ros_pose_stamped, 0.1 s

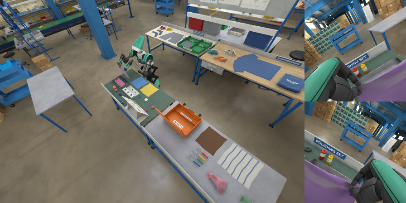R 517 -124 258, 33 18 -93, 94 0 33, 0, tips 17 39 122, 17 54 123, 7 45 63, -10 43 56, -22 42 51. L 528 73 261, 31 -19 -93, -94 6 -33, 0, tips 15 -35 125, 17 -50 125, 7 -45 63, -10 -43 56, -22 -42 51. Base. Camera 1342 1902 1656, -36 -52 -78, -72 68 -12
right_pose: {position: {x: 0.5172, y: -0.1240, z: 0.2580}, orientation: {x: 0.682, y: 0.706, z: 0.182, w: 0.057}}
right_gripper: {position: 0.0000}
right_thumb: {thumb_x: 0.0166, thumb_y: 0.0391, thumb_z: 0.1222}
right_index: {index_x: 0.0166, index_y: 0.0541, index_z: 0.1230}
right_middle: {middle_x: 0.0067, middle_y: 0.0446, middle_z: 0.0628}
right_ring: {ring_x: -0.0100, ring_y: 0.0431, ring_z: 0.0557}
right_little: {little_x: -0.0219, little_y: 0.0418, little_z: 0.0506}
left_pose: {position: {x: 0.5283, y: 0.0726, z: 0.2614}, orientation: {x: -0.661, y: 0.727, z: -0.179, w: 0.052}}
left_gripper: {position: 0.0000}
left_thumb: {thumb_x: 0.0147, thumb_y: -0.0350, thumb_z: 0.1246}
left_index: {index_x: 0.0168, index_y: -0.0499, index_z: 0.1250}
left_middle: {middle_x: 0.0067, middle_y: -0.0448, middle_z: 0.0630}
left_ring: {ring_x: -0.0100, ring_y: -0.0434, ring_z: 0.0555}
left_little: {little_x: -0.0217, little_y: -0.0418, little_z: 0.0507}
base: {forward: 0.0000, left: 0.0000, turn_left: 0.000}

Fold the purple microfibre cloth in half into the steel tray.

right_pose: {position: {x: 0.5385, y: -0.1251, z: 0.2641}, orientation: {x: 0.681, y: 0.707, z: 0.183, w: 0.060}}
right_thumb: {thumb_x: 0.0171, thumb_y: 0.0516, thumb_z: 0.1174}
right_index: {index_x: 0.0187, index_y: 0.0427, index_z: 0.1182}
right_middle: {middle_x: 0.0066, middle_y: 0.0439, middle_z: 0.0634}
right_ring: {ring_x: -0.0104, ring_y: 0.0427, ring_z: 0.0557}
right_little: {little_x: -0.0214, little_y: 0.0415, little_z: 0.0508}
left_pose: {position: {x: 0.5502, y: 0.0719, z: 0.2679}, orientation: {x: -0.660, y: 0.726, z: -0.183, w: 0.054}}
left_thumb: {thumb_x: 0.0174, thumb_y: -0.0566, thumb_z: 0.1166}
left_index: {index_x: 0.0210, index_y: -0.0308, index_z: 0.1159}
left_middle: {middle_x: 0.0067, middle_y: -0.0449, middle_z: 0.0630}
left_ring: {ring_x: -0.0099, ring_y: -0.0430, ring_z: 0.0556}
left_little: {little_x: -0.0213, little_y: -0.0418, little_z: 0.0507}
